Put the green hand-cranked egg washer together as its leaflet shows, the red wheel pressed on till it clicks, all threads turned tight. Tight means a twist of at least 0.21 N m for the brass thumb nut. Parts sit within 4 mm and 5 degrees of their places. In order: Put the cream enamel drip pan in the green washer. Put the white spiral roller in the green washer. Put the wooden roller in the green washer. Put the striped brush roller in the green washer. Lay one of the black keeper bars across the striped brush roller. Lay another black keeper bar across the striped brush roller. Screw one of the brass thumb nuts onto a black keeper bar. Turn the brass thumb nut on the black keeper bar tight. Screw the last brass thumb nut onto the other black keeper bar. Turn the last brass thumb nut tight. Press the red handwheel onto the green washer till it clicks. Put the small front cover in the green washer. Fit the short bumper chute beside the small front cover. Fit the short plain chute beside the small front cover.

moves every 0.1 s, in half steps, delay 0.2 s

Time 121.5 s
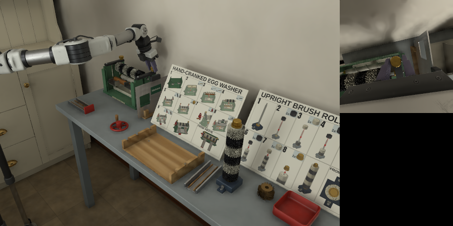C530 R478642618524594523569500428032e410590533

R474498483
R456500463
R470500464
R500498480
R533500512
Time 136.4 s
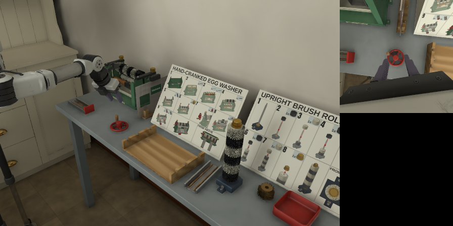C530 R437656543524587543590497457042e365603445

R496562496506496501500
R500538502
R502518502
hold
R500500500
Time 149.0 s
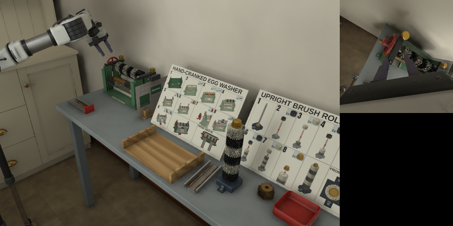C530 R414630649536591520593466489042e405575544

R575490422509524507500
R576492420504524504500e506508430
R576494420500524500500
R578496420500524498500
R578496420500524496500
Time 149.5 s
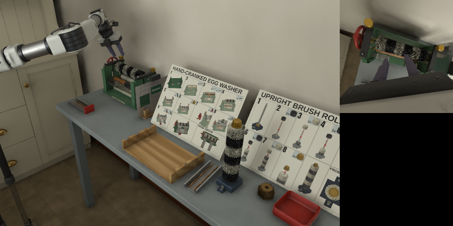C530 R434627628532592522591477466042e408577523

R578498420500524498500
R577498422502524498500
R577500422504524502500
R577502424507522505500
R575504426511522509500
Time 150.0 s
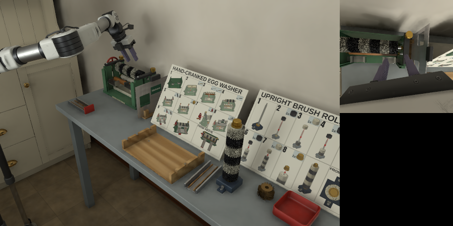C530 R455627607537591515581476446042e407577509

R571506428515520514500
R564506437516518516500
R552506450514514516500
R534506468509508511500
R520504482
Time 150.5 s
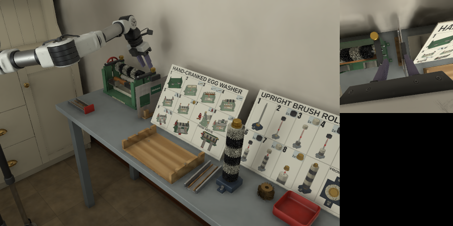C530 R474628588529593520571493430042e406583501

R509502493
hold
hold
hold
hold
R500512504500500500494
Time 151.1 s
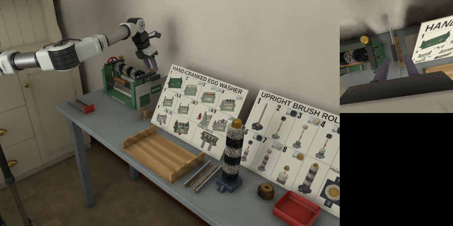C530 R478629585527594522570497428042e406584501

R503524508
R507542513498500500500
R510552515
R511552513
R509542511
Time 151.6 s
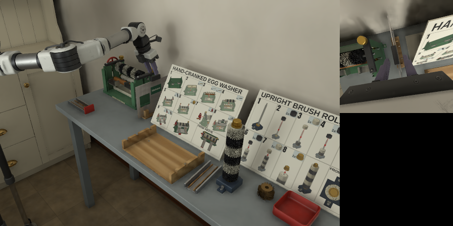C530 R479637587527594521570496428036e407588503

R507528505
R504516504
R502506502
hold
hold
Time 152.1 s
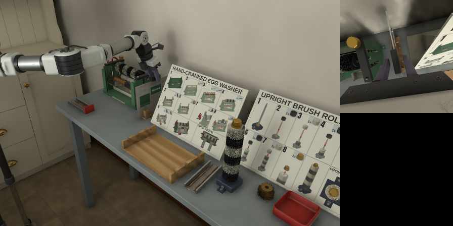C530 R481644589527594521570496428036e408592505

R500500500500500500464
hold
hold
hold
hold
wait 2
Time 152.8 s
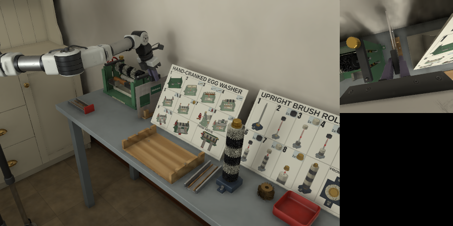C530 R481644589527594521570496428016e408592505

hold
R500482500
R500460500
R496430498500502500500
R491410493500504500500
R482400486500510500500
R468400478500516502500
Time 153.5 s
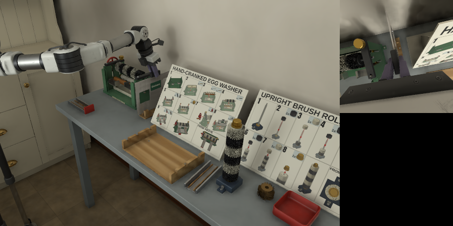C530 R480633588527594521569496428016e408585506

R458404479500522502500
R452408482500528500500
R443412491502534500500
R436418497504538500500
R427428508510544501500e485472486
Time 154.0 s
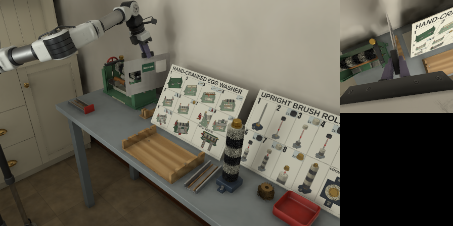C530 R470608584529594515553497415016e402569501

R420438515516550504500e493490489
R414450528521554507500e493486495
R411462540523558509500e492480503
R410480548521562512500e505496525
R411496556516564516500e511498544
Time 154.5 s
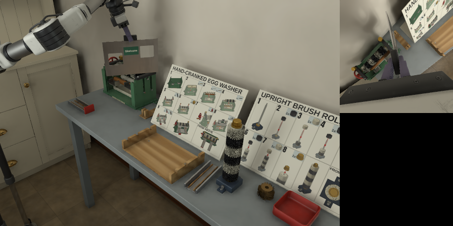C530 R449591588532594514511511401016e399563499

R420512561502566514500e508480571
R432522565489566511500
R448532568477564505500
R466540567470558503500
R489542563476542499500
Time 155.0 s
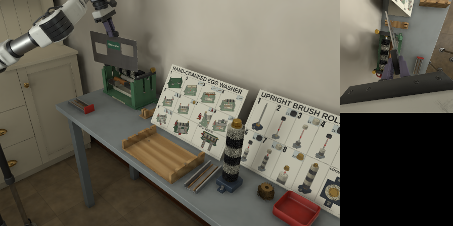C530 R428593603526596497450511414016e400557521

R508540555486524496500
R516530538494510497500
R514518522
R509508509
hold
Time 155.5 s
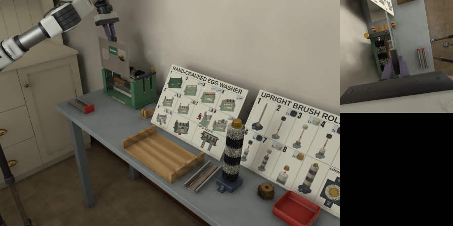C530 R427603617523594474428498430016e399560544

hold
hold
hold
R500500502500502500500
R500504504
R500506504
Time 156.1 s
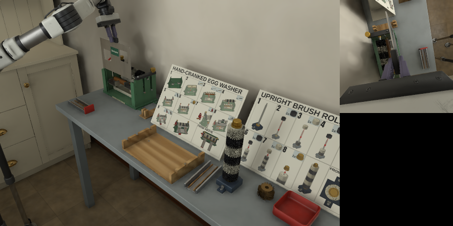C530 R428604618523594475428499431016e400560544

R500508502
R500508500500500498500
R500508500
R500508500
R498508500
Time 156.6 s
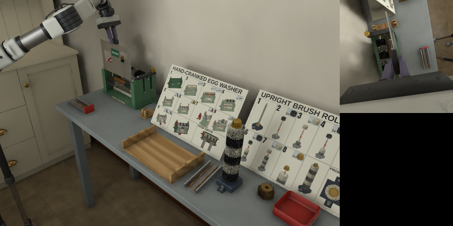C530 R428607619524594475428500431016e400562544

R498508500
R500508500
R500504500
hold
hold
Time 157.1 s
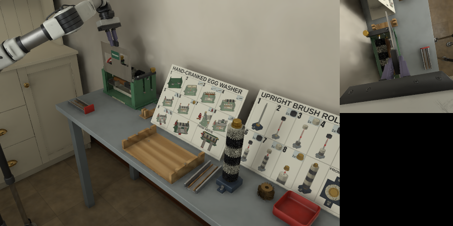C530 R428610619524594475428499431016e401563544

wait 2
R500512500
R500528500
R500544500
R498552500
R498556500
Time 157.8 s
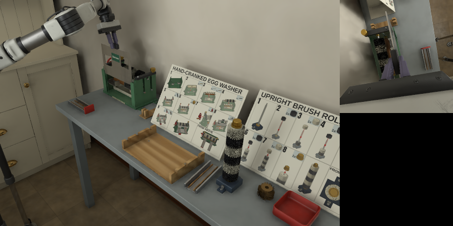C530 R428615619524594475428499431016e402565544

R500558500
R500558500
R500556500
R498552500
R498548500
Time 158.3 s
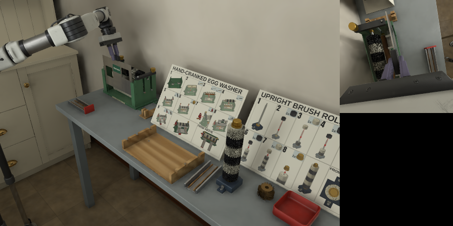C530 R428631619524594475428499431016e404572543

R498540500
R500528502
R500518502
R498512500
hold
